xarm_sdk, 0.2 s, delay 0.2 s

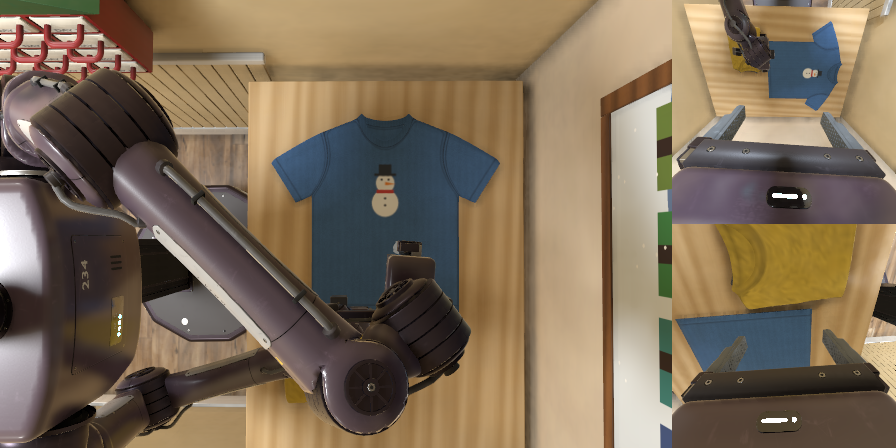R 437 -81 932, 0 0 -100, -100 1 0, 110. L 517 -4 1398, 0 1 -100, 9 100 1, 110. Base. Camera 457 69 2092, -2 3 -100, 100 -2 -2
right.set_servo_cartesian([436.6, -81.5, 932.4, -179.9, -0.1, -90.6])
right.set_gripper_position(850)
left.set_servo_cartesian([516.8, -3.7, 1398.0, 179.2, 0.1, 174.7])
left.set_gripper_position(850)
base.move(0.0, 0.0, 0.0)

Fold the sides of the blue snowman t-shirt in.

right.set_servo_cartesian([436.4, -81.2, 932.6, -179.9, -0.1, -90.6])
left.set_servo_cartesian([534.2, -5.9, 1359.4, 177.5, 0.9, 153.4])
base.move(-0.2, 0.1, 0.0)
